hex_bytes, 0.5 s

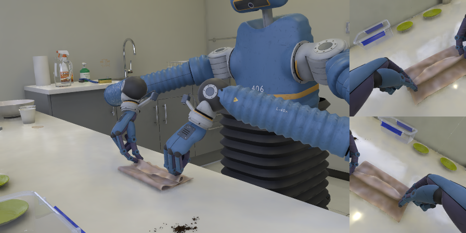R -133 311 1015, 35 92 -16, -75 17 -64, 0, tips 17 35 144, 15 51 142, 6 36 69, -9 35 59. L -9 311 872, -10 92 37, 74 -18 65, 0, tips 16 -33 144, 16 -44 140, 6 -36 69, -9 -35 60. Camera 344, -1 18 98, 100 5 0

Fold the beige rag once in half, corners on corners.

7FB802805800800800E2B7ED6908207E393C8697FC7F68578017E286B7F47FB803800800800E357E99578147DA6A98667FF819884801822864
